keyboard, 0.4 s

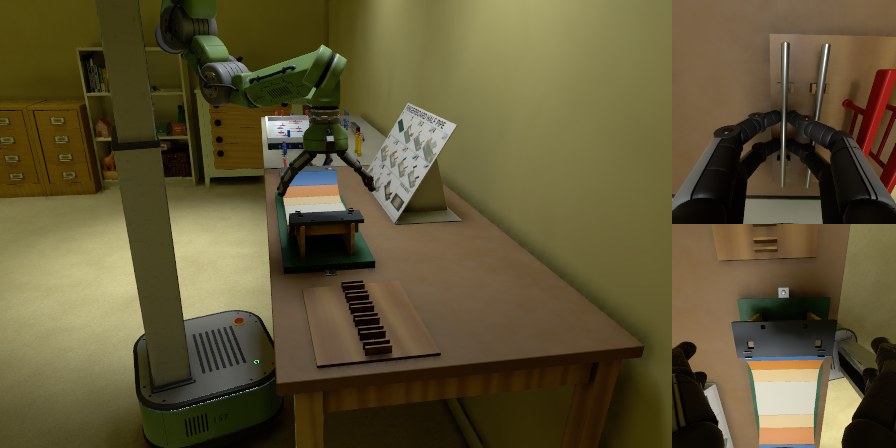R -20 319 975, 1 100 -2, -99 0 -16, 126, tips 19 -96 131, 18 96 132, -18 96 133, -18 -96 132. L -62 447 1618, 0 100 0, -99 0 -15, 4, tips 19 9 147, 18 -11 147, -18 -10 147, -18 10 147. Base. Camera 1259, 0 37 93, 100 0 0

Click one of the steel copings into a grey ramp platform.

L> r5 x4 thumb 0 -4 -2 index 0 6 -3 middle 0 6 -3 ring 0 -6 -3
